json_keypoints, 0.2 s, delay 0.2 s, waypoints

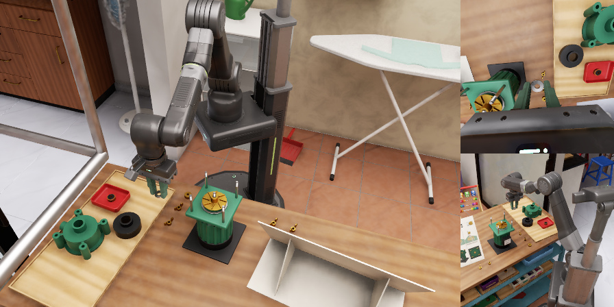R 451 465 230, 0 0 -100, 70 -71 0, 25. Base. Camera 553 1203 1037, -29 -68 -67, -92 38 2
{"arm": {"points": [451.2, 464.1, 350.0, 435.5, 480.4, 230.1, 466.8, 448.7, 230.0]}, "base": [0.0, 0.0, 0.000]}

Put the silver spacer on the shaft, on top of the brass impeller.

{"arm": {"points": [364.5, 489.7, 380.0, 357.2, 497.0, 260.0, 371.3, 482.8, 260.0]}, "base": [0.6, 0.1, 0.000]}
